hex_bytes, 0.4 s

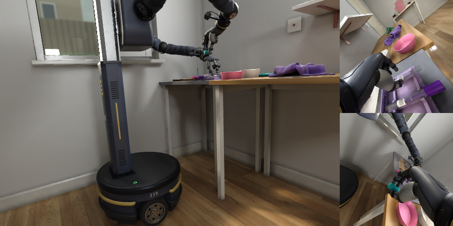R 213 -132 1089, -12 95 30, -35 -33 88, 14, tips 16 31 125, 24 61 125, 6 60 126, -10 43 56, -22 42 51. L 307 -23 1374, 17 96 -24, -56 29 77, 15, tips 15 -25 124, 15 -68 125, 7 -43 72, -10 -41 65, -22 -40 59. Base. Camera 807, -1 17 98, 100 6 0

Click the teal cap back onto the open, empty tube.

800800800800800800FFF8008008008008008008008008008008008008008008008007D7796800800800D7480080080080080080080080080080080080080380D813800800800
